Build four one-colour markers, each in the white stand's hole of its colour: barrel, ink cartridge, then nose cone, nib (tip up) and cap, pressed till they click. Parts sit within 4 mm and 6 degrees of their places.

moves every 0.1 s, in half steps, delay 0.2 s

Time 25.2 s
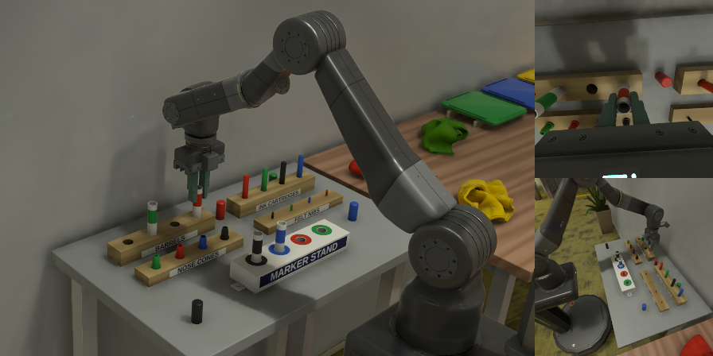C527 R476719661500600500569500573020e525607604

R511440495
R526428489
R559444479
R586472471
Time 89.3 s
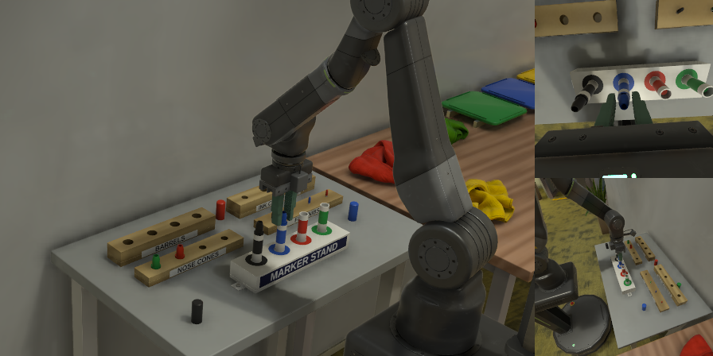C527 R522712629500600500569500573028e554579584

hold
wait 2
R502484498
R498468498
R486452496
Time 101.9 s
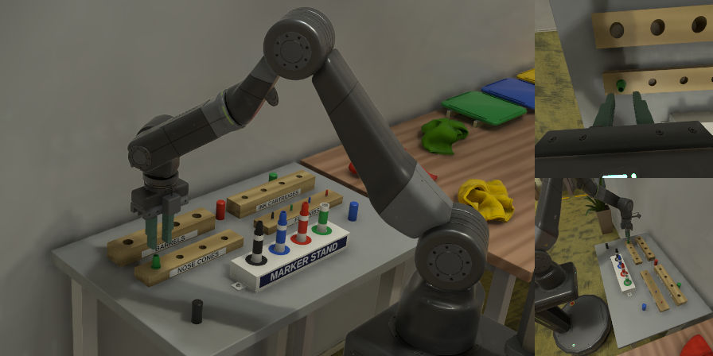C527 R459722610500600500569500573028e518600576

hold
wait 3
R504498503
hold
hold
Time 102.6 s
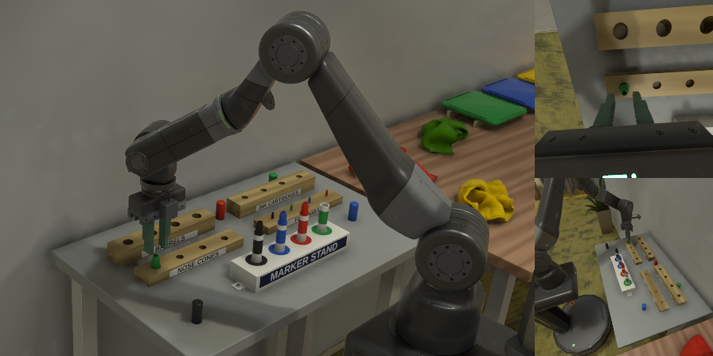C527 R459723611500600500569500573028e518601577

hold
R502510500
R502524500
R502534500
R502534500
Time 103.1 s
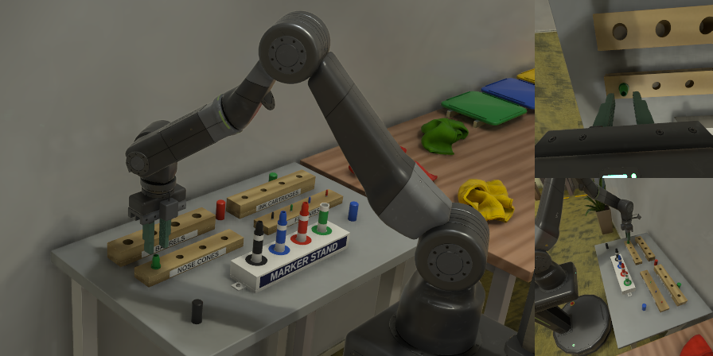C527 R459724611500600500569500573028e517601577

R504526499
R504518499
R502508500
hold
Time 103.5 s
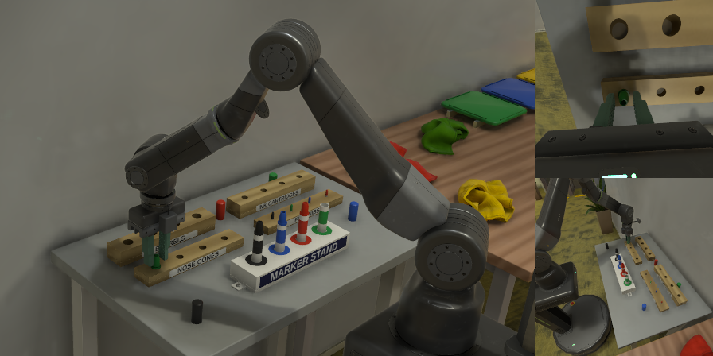C527 R459731611500600500569500573028e514605578

R502498500
R502498500500500500481
hold
hold
hold
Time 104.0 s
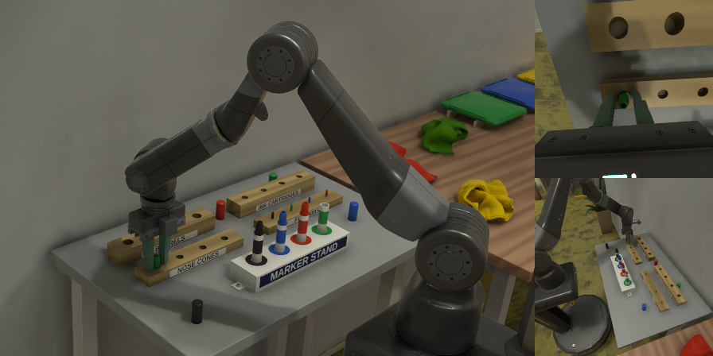C527 R459732611500600500569500573028e513606578

hold
hold
R504482499500500500494
R508462501
R525442511
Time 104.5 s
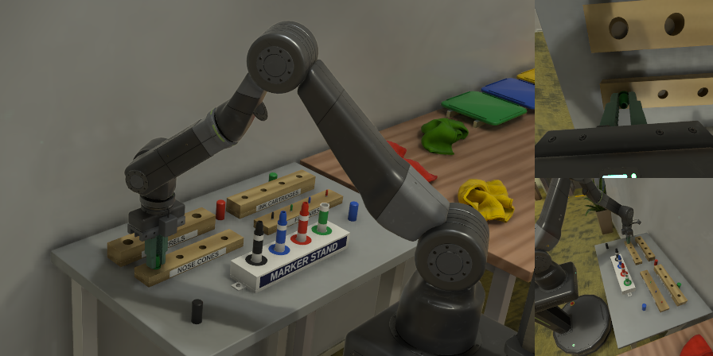C527 R459732611500600500569500573015e513606578

R546432522
R570438533
R587454542
R595464545
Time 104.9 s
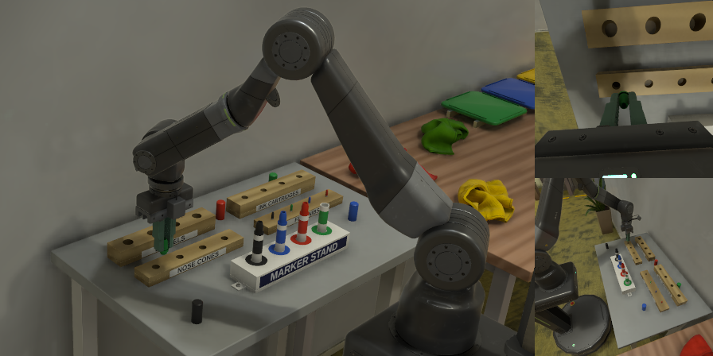C527 R466719614500600500569500573015e525595579

R597468547
R597468547
R597468545
R597468545
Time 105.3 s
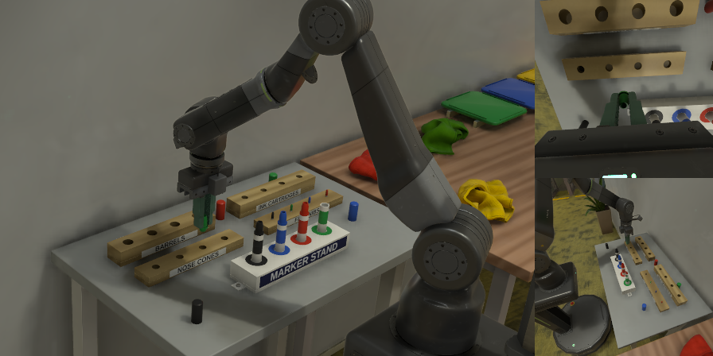C527 R484712623499600500569501573015e535588581

R597468545
R597468545
R597470545
R595468547
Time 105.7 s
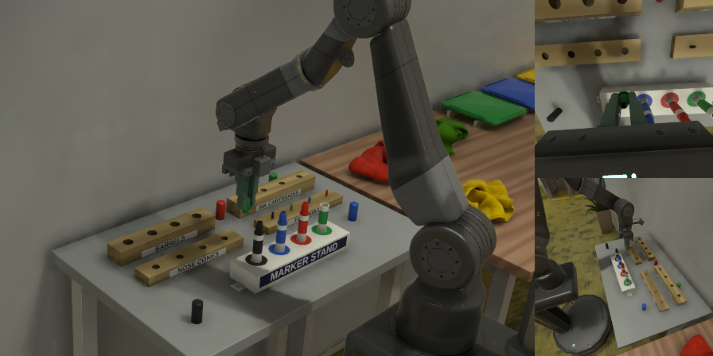C527 R506705633499600499569501573015e549581584

R595470547
R597476545
R595486545
R582512539
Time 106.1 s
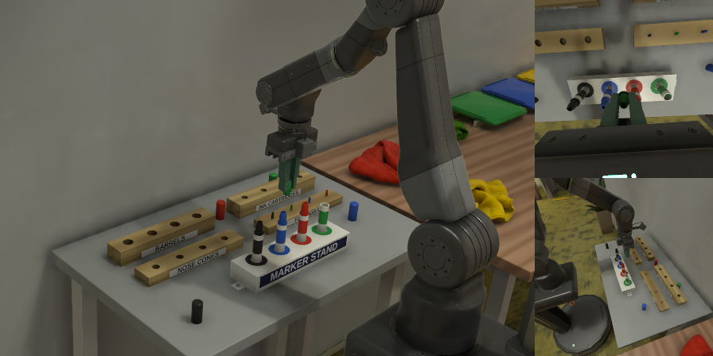C527 R527699644500600499569501573015e562577586

R565536531
R536544517
R513536506
R502518498
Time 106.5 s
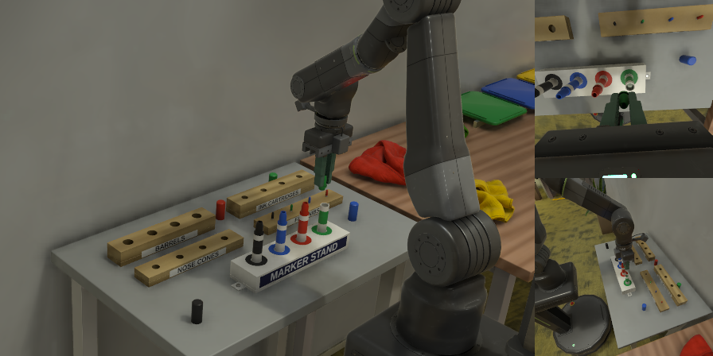C527 R545701652500600499569501573015e568577591

R500504498
hold
hold
hold
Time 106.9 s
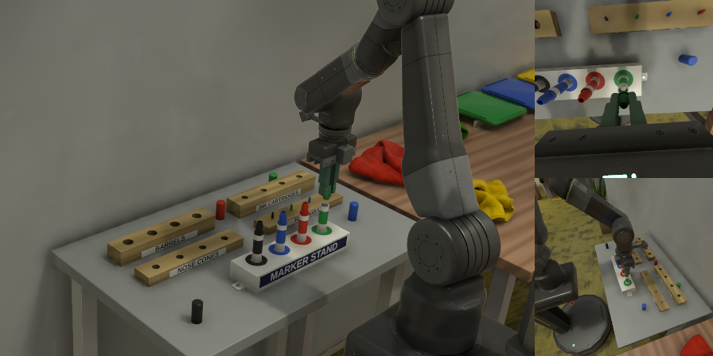C527 R547706653500600500569500573015e566579594

hold
R499500496
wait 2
R500498498
hold
